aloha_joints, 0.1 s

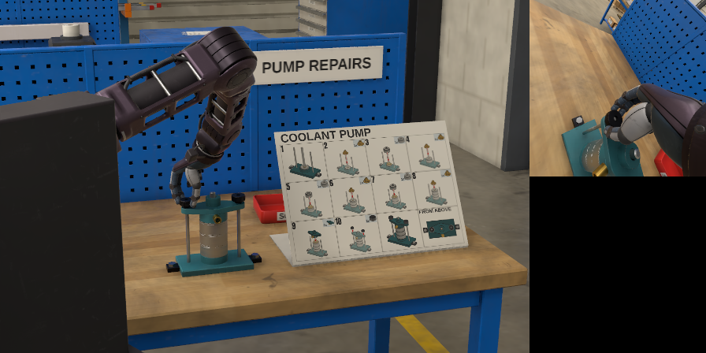R joints 36 121 -84 97 -10 26 101, 244 -564 155, 0 0 -100, 100 2 0, 25, tips 14 21 104, 21 59 105, 5 59 105, -9 36 47, -18 35 43. Torso joints 674. Base. Camera -1010 488 712, 67 -68 -30, -72 -70 0
[0.635, 2.120, -1.462, 1.686, -0.180, 0.451, 1.771, 0.31, 0.014, 0.021, 0.104, 0.021, 0.059, 0.105, 0.005, 0.059, 0.105, -0.009, 0.036, 0.047, -0.018, 0.035, 0.043, 0.674, 0.000, 0.000, 0.000]

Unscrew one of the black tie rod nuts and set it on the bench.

[0.419, 2.196, -1.382, 1.889, -0.012, 0.039, 2.049, 0.39, 0.014, 0.018, 0.104, 0.021, 0.061, 0.105, 0.005, 0.061, 0.105, -0.009, 0.036, 0.047, -0.018, 0.034, 0.044, 0.674, 0.000, 0.000, 0.000]
